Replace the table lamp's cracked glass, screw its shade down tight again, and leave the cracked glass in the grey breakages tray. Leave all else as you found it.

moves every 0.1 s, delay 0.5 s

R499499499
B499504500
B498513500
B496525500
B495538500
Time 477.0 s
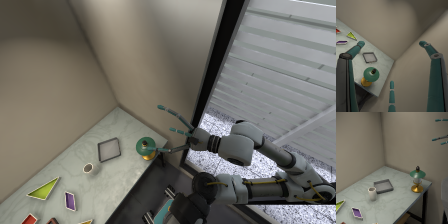C555 R492624315415529543544494590175t500404700i583548700m417548700e631641264

B493549501
B492556501
B491561500
R499498499 B490562500
B490561501
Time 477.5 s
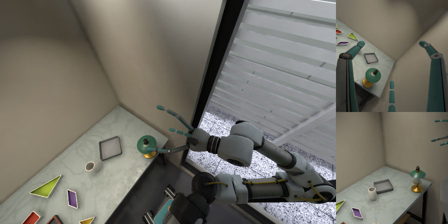C555 R490624313415529543543494590175t500404700i583548700m417548700e629640262

B491558501
B492553500
B493545500
B495534500
B497522500
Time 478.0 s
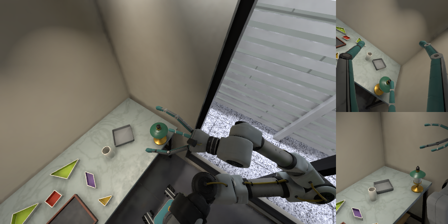C555 R491624313415529543543493590175t500404700i583548700m417548700e632639265

B499510500
hold
hold
hold
hold
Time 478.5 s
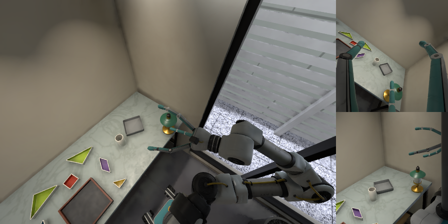C554 R493624316415529543544493590175t500404700i583548700m417548700e634642268

hold
hold
hold
hold
hold
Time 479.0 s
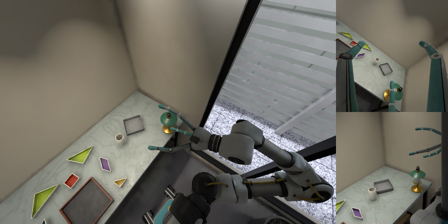C555 R493624315415529543544494590175t500404700i583548700m417548700e632642264

R500504506497502497500t500502500i498499500m502499500e499498509
R500509514494504494500t500505502i493496503m507496503e498491518
R501516525490506490500t500523505i471483507m529483507e494482529
R501520533487507487500t500503499i498499499m502499499e491476537
R502524538485509485500t500502497i501501496m499501496e487473544
R502526541484510484500t500501497i504503495m496503495e484468540
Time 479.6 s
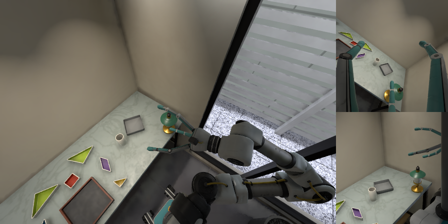C555 R492624315415529543544494590175t500404700i583548700m417548700e631641264

R502526542484510483500t500510499i494497498m506497498
R502526542484510483500t500511500i491495500m509495500
R502527542484510483500t500511500i490494500m510494500
R502527542484510483500t500512500i490494500m510494500
R502527543484510484500t500512500i490494500m510494500
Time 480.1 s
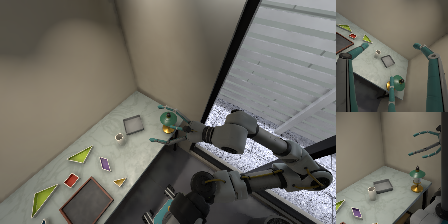C555 R493631324423546544550500587156t500414700i572542701m428542701e629633275

R502527543484510484500t500506500i492495500m508495500
R502528543484510484500t500523499i471483498m529483498e460460529
R502528543484510483500t500503500i498499500m502499500
R502528543485510483500t500503500i501500500m499500500
R502528543485510484500t500502500i504502500m496502500e452476541
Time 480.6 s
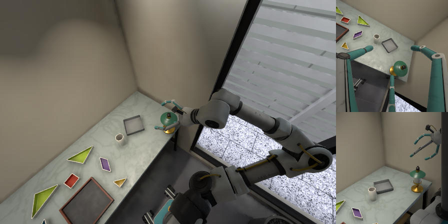C555 R496644341442571540561506579124t500432700i559534700m441534700e619615286

R502529543485510484500t500512500i491495500m509495500e451483545
R502529544484510484500t500512500i490494500m510494500e448488547
R502529543484510484500t500512500i490494500m510494500e448497551
R502528542485509485500t500512500i490494500m510494500e448503550
R502525535487508487500t500505500i490494500m510494500e454506543
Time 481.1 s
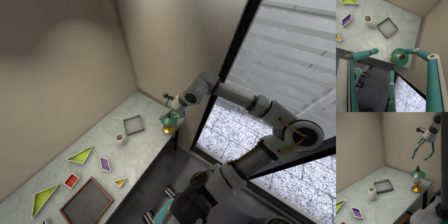C555 R498657358466590527573507568094t500445700i546527700m454527700e602598297

R502519527490506490500t500513497i483490496m517490496
R502511516495504493500t500503500i499499500m501499500
R501505508t500506499i493496499m507496499
Rt500497501i505503502m495503502
Rt500498501
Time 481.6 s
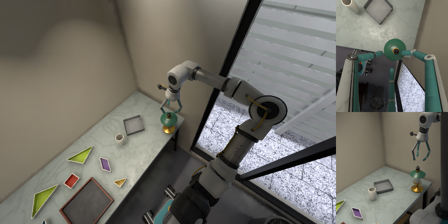C555 R501669374490599509583503556060t500465700i532518700m468518700e581593315

R500499499500500500500
hold
hold
hold
hold
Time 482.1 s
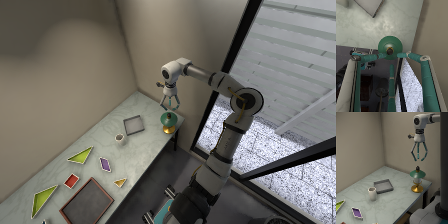C555 R503675381500600500586500551037t500473698i521512699m479512699e571594323

hold
R500497497
R500497496
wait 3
R499507497
R498516496500501500500
R497527494500504500500
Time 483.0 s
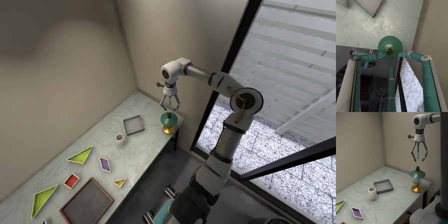C555 R503675381500600500586500551046t500470700i525514699m475514699e571594323

R496533494500509500500
R497531495500514500500
R498526496500519500500
R499520497500522500500e499506506
R500516497500522500500e502509508
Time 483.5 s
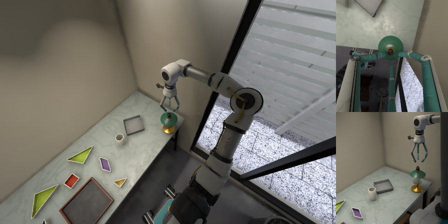C555 R502678381500600500586500551046t500470700i525514699m475514699e571594323

R500513498500521500500e503509507
R500510498500521500500
R500506498500535500500e500504504
R500502498501552500500e498500501
R500500498501566500500e499500501
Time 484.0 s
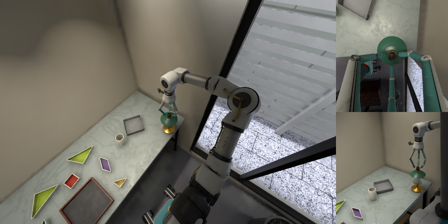C555 R501689379500600500595500531046t500470700i525514699m475514699e570595325

R500498498500572500500e500502502
R500498498500574500500e501504503
R500498499500575500500e501504503
R500499499500576500500e500503503
R500498499500576500500e499502502
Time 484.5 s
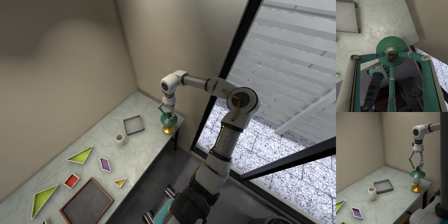C555 R501693379500600500599500484046t500470700i525514699m475514699e570597326

R500498498500576500500e498501502
R500498498500575500500e499501502
R500498498500575500500e500503503
R500499498500576500500e501505504
R500499499500576500500e500504504
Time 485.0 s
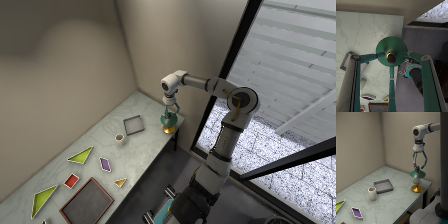C555 R501693379500600500537500407046t500470700i525514699m475514699e570596326

R500499499500576500500e500504503
R500498499500576500500e501504504
R500498498500572500500t500503500i498499500m502499500e498500501
R500498498500553500500t500506500i496498500m504498500
R500499498500531500500i496498500m504498500
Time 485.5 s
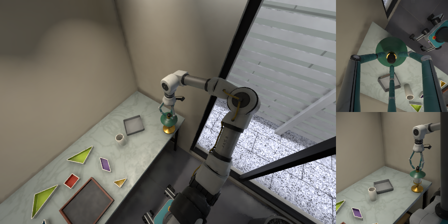C555 R501693379500600500439500421046t500470700i525514699m475514699e570596326

R500499498500513500500t500506500i496498500m504498500
R500499499500504500500t500506500i496498500m504498500
Rt500506500i496498500m504498500
Rt500506500i496498500m504498500
Rt500506500i496498500m504498500
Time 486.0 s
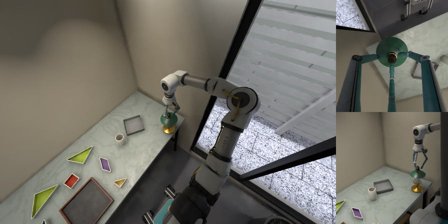C555 R501693379500600500400500501039t500475700i523513699m477513699e570596325

Rt500501499i496498500m504497500
Rt500503499i498499500m502499500
Rt500512496i488492495m513492495
Rt500522492i477486489m524486489
Rt500527489i469482485m531482485
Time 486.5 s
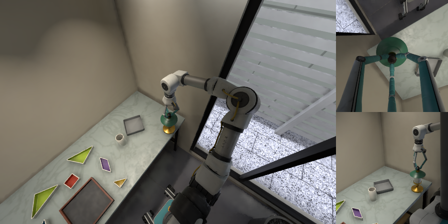C555 R501693379500600500400500508025t500483700i517510700m483510700e569595325

R499498498500499500500i470484486
R499501498500498500500m530481486
R499503498500495500500
R499504498500489500500
R499503498500482500500
R499503499500477500500
R499503499500473500500
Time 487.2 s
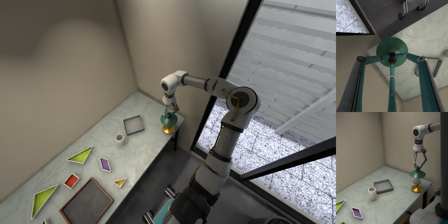C555 R501693379500600500400500507020t500485699i515508699m485510699e569595325

R499503499500470500500t500525491i474483488m532485486
R500503500500467500500i477481489m534487486
R499503500500465500500i479479489m536489486
R499503500500465500500i482478489m538491485
R499503499499473500500i484477490m539493486
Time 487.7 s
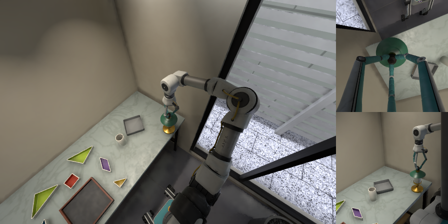C555 R501693379500600500400500491020t500485699i513509698m483507699e570597327

Ri485477490m540495485
hold
Rt499524491i486476490m542496485
hold
Rt499524491i487474490m543497485
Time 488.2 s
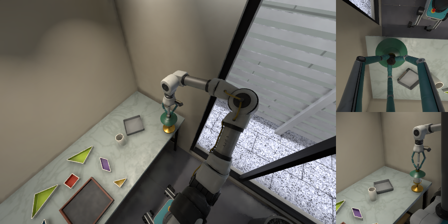C555 R501693380500600501413500451020t500485699i507511697m479503699e573601329

Rt499518494i486486493m531491489
Rt500506499i495495498m511498498
Rt500499500i497504500m499498500
Rt500498500i499504500m499499500
Rt500498500i500504500m499500500
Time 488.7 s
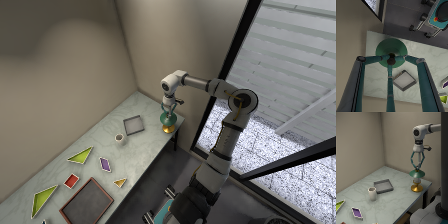C555 R501693380499600501420500440020t500486699i509509698m479505699e573602329

Rt500498500i502502500
R500499497500501499500t500494500i507503500m499503499
R500498498500506500500t500488500i513504501m496509499
R499497499500513500500i512503501m496510499
R499497500500518500500t500494501i508502501m498507500e497499501
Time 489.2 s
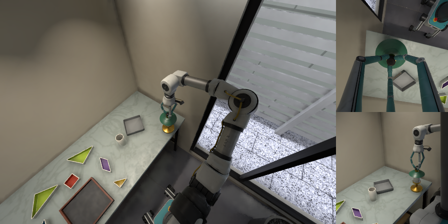C555 R501694379499600500421500439024t500484699i509510698m475506700e574602329

R499497501500521500500i504500501m502501501
R499497501500522500500m504499500
R499497501501522500500m504498500
R499497501501522500500m502499500
R499497500500522500500
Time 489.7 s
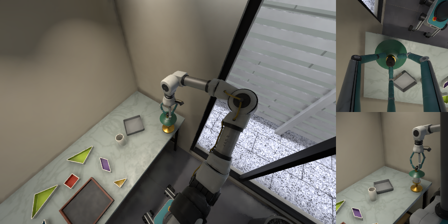C555 R501694379500600499418500443044t500472699i521514699m471514699e574602329

R499497501500522500500
R499497501500522500500
R499497501500522500500
R499497500500521500500t500504500i497498500m502499500
R500497500500515500500t500506500i495497500m504498500
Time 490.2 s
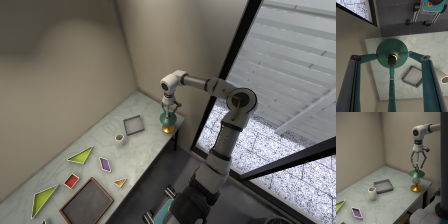C555 R501693380500600500405500470046t500471700i525515700m474515699e571599328

R500498499500509500500t500506500i495497500m504498500
Rt500506500i495497500m504498500
Rt500506500i495497500m504498500
Rt500506500i495497500m504498500
Rt500506500i499499500m504498500
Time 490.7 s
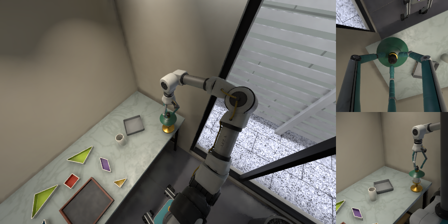C555 R500693381500600500400500500044t500472700i524514700m475514699e568596327

Rt500506499m504498500
Rt500501499m504498500
Rt500503499i496498499m501499500
Rt500514495i481489493m515491494
Rt500526490i467481485m530482486
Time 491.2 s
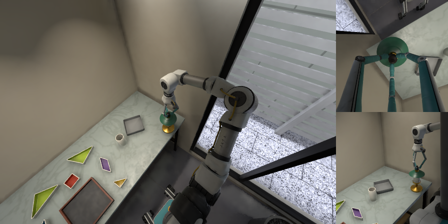C555 R500693381500600499400500508027t500482700i517510700m481511699e568595326

Rt500529488i464479482m534480483
Rt500523491i470483486m527484487
hold
R499497498
R499496498i470482486
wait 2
